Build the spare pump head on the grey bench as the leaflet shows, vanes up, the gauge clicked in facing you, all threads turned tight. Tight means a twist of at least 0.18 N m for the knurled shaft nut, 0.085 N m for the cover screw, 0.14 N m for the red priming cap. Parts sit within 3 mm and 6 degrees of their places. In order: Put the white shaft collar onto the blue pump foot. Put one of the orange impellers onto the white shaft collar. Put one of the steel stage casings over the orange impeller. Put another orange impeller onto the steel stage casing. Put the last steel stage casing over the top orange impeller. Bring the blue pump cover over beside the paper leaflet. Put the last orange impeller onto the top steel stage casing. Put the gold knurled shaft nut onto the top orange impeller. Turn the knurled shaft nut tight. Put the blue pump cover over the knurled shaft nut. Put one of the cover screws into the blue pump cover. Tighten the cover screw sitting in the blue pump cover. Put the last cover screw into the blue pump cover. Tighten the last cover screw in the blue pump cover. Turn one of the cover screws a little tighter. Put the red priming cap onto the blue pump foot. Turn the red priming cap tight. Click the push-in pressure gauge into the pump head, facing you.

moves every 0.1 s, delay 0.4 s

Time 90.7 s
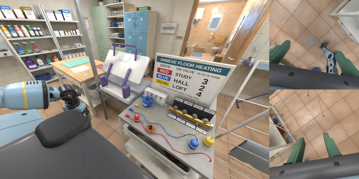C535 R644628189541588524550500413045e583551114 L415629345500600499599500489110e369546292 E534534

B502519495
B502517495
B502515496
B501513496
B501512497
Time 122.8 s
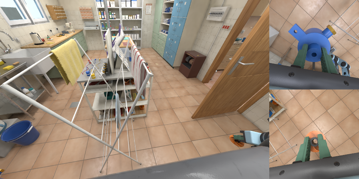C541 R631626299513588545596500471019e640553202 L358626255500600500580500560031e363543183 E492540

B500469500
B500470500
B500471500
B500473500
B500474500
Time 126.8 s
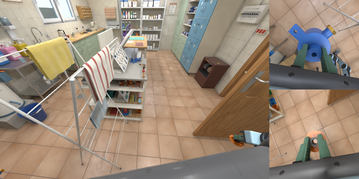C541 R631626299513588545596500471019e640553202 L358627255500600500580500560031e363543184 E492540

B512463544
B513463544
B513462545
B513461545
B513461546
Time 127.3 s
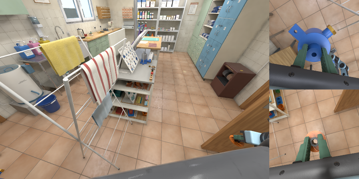C541 R631626299513588545596500471019e640553202 L358627255500600500580500560031e363543184 E492540

B513461547
B513461547
B513460547
B513460546
B513461546
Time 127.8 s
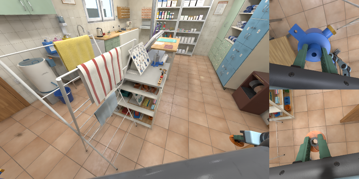C541 R631626299513588545596500471019e640553202 L358626255500600500580500560031e363543184 E492540

B513461546
B513461546
B513462545
B512463544
B512464543
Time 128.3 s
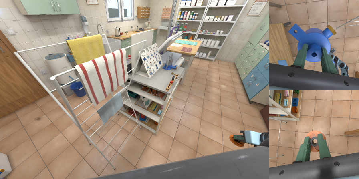C541 R631626299513588545596500471019e638553199 L358627255500600500580500560031e360543185 E492540

B512464542
B511465541
B511466539
B511468538
B510469537
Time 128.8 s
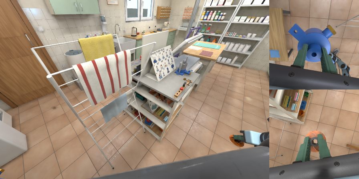C541 R631626299513588545596500471019e640553202 L358627255500600500580500560031e363543184 E492540

B509471535
B509472533
B509473531
B508475529
B507477527
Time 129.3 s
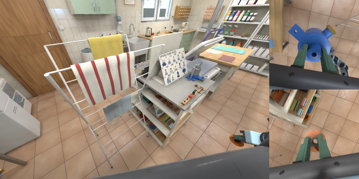C541 R631626299513588545596500471019e640553202 L358627255500600500580500560031e363543184 E492540

B506479525
B506481523
B506482521
B505484518
B504486515
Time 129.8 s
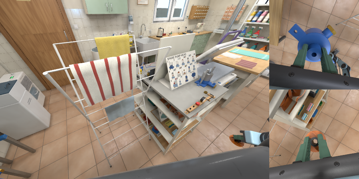C541 R631626299513588545596500471019e639553200 L358626255500600500580500560031e361543184 E492540

B503489513
B503491511
B502493509
B501495506
hold
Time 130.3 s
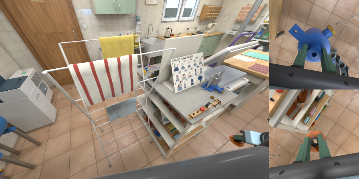C541 R631626299513588545596501471019e639553201 L357626255500600500580500560031e362543184 E492540

B500499501
B500498501
B500496501
B500494502
B499492503
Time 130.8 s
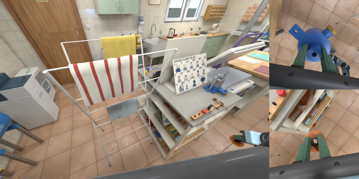C541 R631626299513588545596500471019e640553202 L358626255500600500580500560031e363543184 E492540

B499490504
B499487505
B499485505
B498484506
B498482507
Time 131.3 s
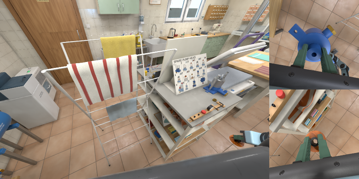C541 R631626299513588545596500471019e640553202 L358627255500600500580500560031e362543184 E492540

B498480507
B498478508
B498476509
B498474509
B497473509
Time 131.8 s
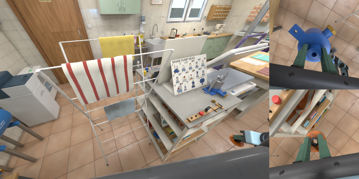C541 R631626299513588545596500471019e640553202 L358627255500600500580500560031e363543184 E492540

B497472510
B497470511
B497469512
B497467512
B497466512
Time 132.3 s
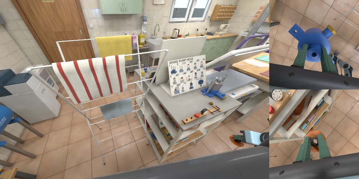C541 R631626299513588545596500471019e640553202 L358627255500600500580500560031e363543184 E492540

B497465513
B497464513
B497463513
B497462514
B496462514
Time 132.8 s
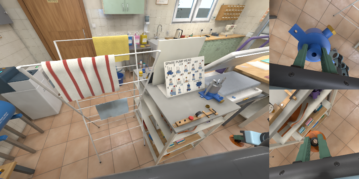C541 R631626299513588545596500471019e640553202 L358627255500600500580500560031e363543184 E492540

B496461514
B497461514
B497460515
B496460515
B496460515
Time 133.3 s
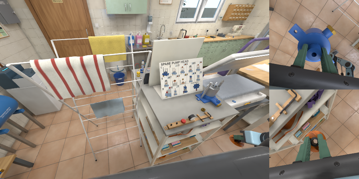C541 R631626299513588545596500471019e638553201 L358627255500600500580500560031e361543185 E492540

B497460515
B497460514
B496460514
B496460514
B496460515
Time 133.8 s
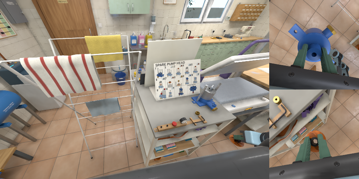C541 R631626299513588545596500471019e640553202 L358627255500600500580500560031e363543184 E492540

B497461514
B497462514
B497463513
B497464513
B497465513
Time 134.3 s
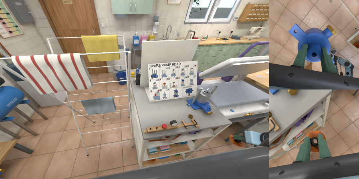C541 R631626299513588545596500471019e640553202 L358626255500600500580500560031e363543184 E492540

B497466513
B497467512
B497468511
B497470511
B497471511
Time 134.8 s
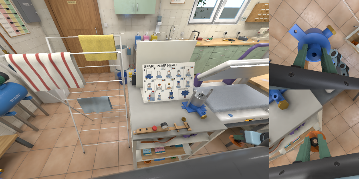C541 R631626299513588545596500471019e640553202 L358627255500600500580500560031e363543184 E492540

B497473510
B497474509
B498476509
B498478508
B498479508
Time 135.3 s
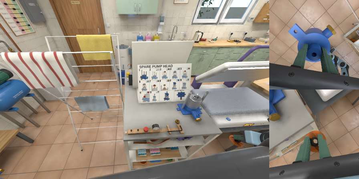C541 R631626299513588545596500471019e640553202 L358626255500600500580500560031e363543184 E492540

B498481507
B499483506
B499485505
B499487505
B499489504
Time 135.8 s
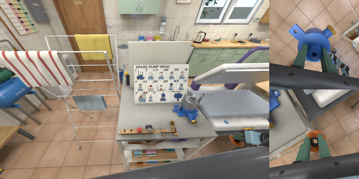C541 R631626299513588545596500471019e640553202 L358626255500600500580500560031e363543184 E492540

B499492503
B499494502
B499495502
hold
hold
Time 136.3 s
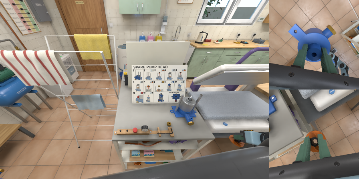C541 R631626299513588545596501471019e640553202 L357626255500600500580500560031e363543184 E492540

hold
hold
R496496505500499500500 L507498504
R491492513500498500500 L517497510
R483485524500496500500 L530496519
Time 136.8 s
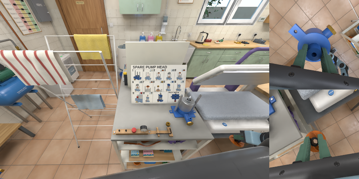C541 R631626299513588545596500471019e640553202 L358627255500600500580500560031e363543184 E492540

R476479532500494500500 L542496526
R471474539499493500500 L550495531
R468472543499493500500e511504551 L554494534
R468471544500492500500e507504553 L556494535
R468470544500492500500e503501555 L557494535501500499500
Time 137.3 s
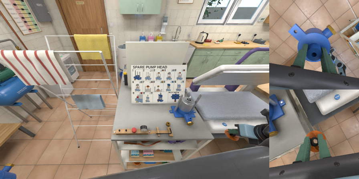C541 R624619308511588546597500477019e644553212 L370626262500600500580500560031e360545191 E492540

R467470543500492500500 L556494534
R467471543501493500500 L556494534
R468475543501494500500 L556494534e510521569
R469481542500495500500 L556495534e518517570
R474490535500496500500 L555494534e524514568
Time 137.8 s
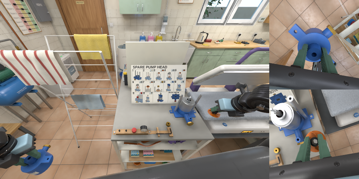C541 R604601334503589546600500492019e647554242 L403623282500600500580500560031e355557219 E492540

R480498527 L556494534500500499500e531513565
R488504516 L556495533e536512562
R495504508 L556493534e541507557
R498504502 L556495533e545505553
L556493534e549502547
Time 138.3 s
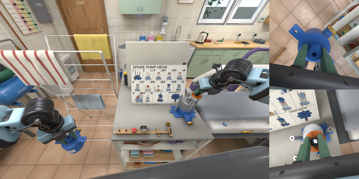C541 R589595353500589546600500499019e640551267 L433620301500600500580500560031e367567257 E492540

L556495534e552501542
R501500500 L556493534e554498537
L555495533e555497532
L555495534e557495527
L554495534
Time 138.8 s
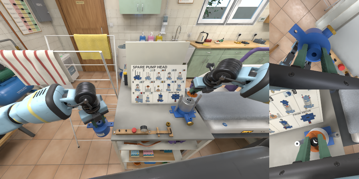C541 R588596354500588547600500499019e639552270 L464618320500600500580500560031e393570285 E492540

L552497533
L546504529
L538512524
L527519518
L518523512
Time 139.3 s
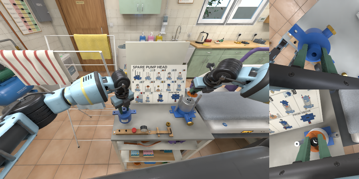C541 R589596354500588547600500499019e639552269 L494616338500600499580500560031e425567298 E492540

L510519508
L505512505
L501506503
hold
hold
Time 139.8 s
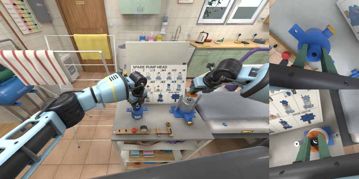C541 R589596354500588547600500499019e639552269 L506626345500600500580500560031e444569299 E492540

hold
L500500499
L500502499
L500504500
L500504501
L500504500
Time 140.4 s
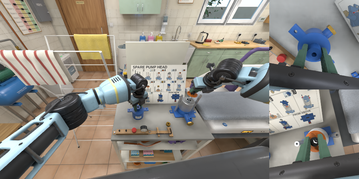C541 R589596354500588547600500499019e639552269 L506627345500600500580500560031e445570299 E492540

L500504500
L500504500
L500499500
hold
hold
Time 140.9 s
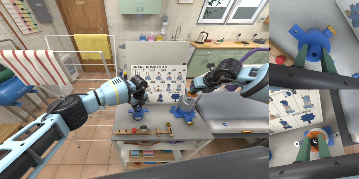C541 R589596354500588547600500499019e639552270 L506630346500600500580500560031e445571298 E492540

hold
hold
hold
L500500500500500500517
hold
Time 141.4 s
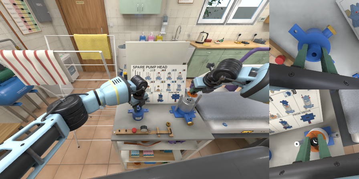C541 R589596354500588547600500499019e639552270 L506630345500600500580500560031e445571298 E492540

hold
hold
hold
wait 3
L500496500
L500491500
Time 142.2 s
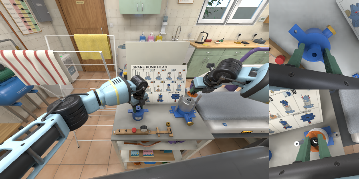C541 R589596354500588547600500499019e639552270 L506630346500600500580500560048e445571298 E492540

L498482499
L496472497
L488470493
L476475486
L463483478
L452491472
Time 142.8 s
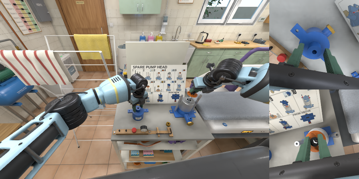C541 R589596354500588547600500499019e639552269 L505624345500600500580500560048e443568299 E492540

L446496468
L445497467
L445497467
L445498467
L444499466
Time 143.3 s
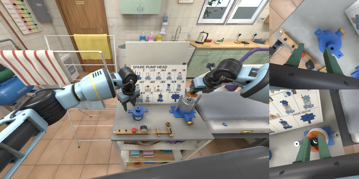C541 R589596354500588547600501499019e639552269 L484614333500600501580499560048e416566297 E492540

L444499466
L444498467
L445498467
L446499467
L447500468
